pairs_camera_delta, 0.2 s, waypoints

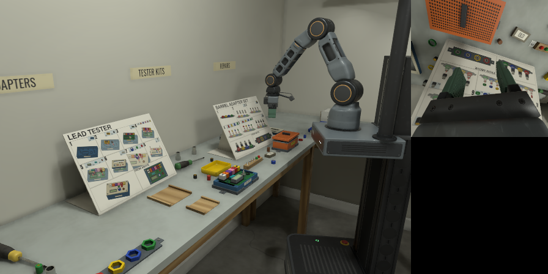R 367 -125 1679, 1 96 28, -18 28 -94, 63. Base. Camera 540, -1 -96 -28

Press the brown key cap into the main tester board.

position x=-6 y=+20 z=-11 rotation rx=+1.0 ry=-7.0 rz=-3.0
